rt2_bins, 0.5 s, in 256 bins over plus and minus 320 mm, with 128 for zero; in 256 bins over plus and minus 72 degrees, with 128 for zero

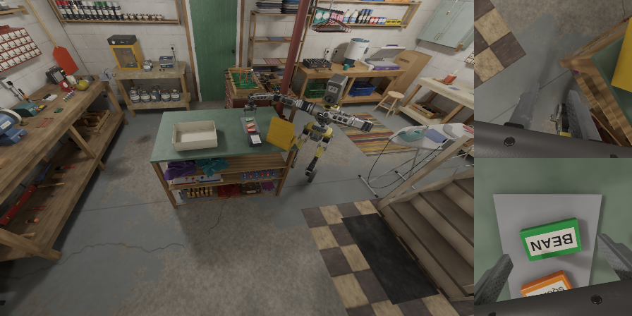R 368 -674 933, 0 0 -100, -86 52 0, 110. L 383 39 1003, 26 0 -97, -1 -100 0, 36. Base. Camera 1769 155 1925, -57 -40 -72, -60 80 3

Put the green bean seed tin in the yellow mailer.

0 128 128 116 128 128 128 1 128 128 128 128 128 128 171 128 128 128
